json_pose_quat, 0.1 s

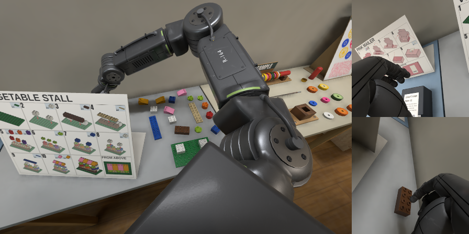R 596 -143 93, -2 -1 -100, 87 48 -2, 42, tips 13 2 104, 13 76 105, 5 37 62, -8 34 56, -18 32 50. L 488 330 317, 0 0 -100, -100 0 0, 81, tips 13 10 103, 18 -89 104, 3 -90 105, -11 -90 102, -24 -88 86. Base. Head -46 52. Camera 105 -54 520, 43 -45 -79, -72 -69 0
{"right": {"position": [0.596, -0.143, 0.093], "rotation": [0.008, -0.508, -0.861, 0.008], "gripper": 0.042, "thumb": [0.013, 0.002, 0.104], "index": [0.013, 0.076, 0.105], "middle": [0.005, 0.037, 0.062], "ring": [-0.008, 0.034, 0.056], "little": [-0.018, 0.032, 0.050]}, "left": {"position": [0.488, 0.330, 0.317], "rotation": [0.001, 0.707, -0.707, -0.001], "gripper": 0.081, "thumb": [0.013, 0.010, 0.103], "index": [0.018, -0.089, 0.104], "middle": [0.003, -0.090, 0.105], "ring": [-0.011, -0.090, 0.102], "little": [-0.024, -0.088, 0.086]}, "base": [0.000, 0.000, 0.000], "head": [-0.808, 0.902]}

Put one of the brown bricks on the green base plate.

{"right": {"position": [0.658, -0.121, 0.073], "rotation": [-0.001, -0.663, -0.749, 0.001], "gripper": 0.041, "thumb": [0.012, 0.002, 0.104], "index": [0.012, 0.076, 0.105]}, "left": {"rotation": [0.001, 0.707, -0.707, 0.000]}}
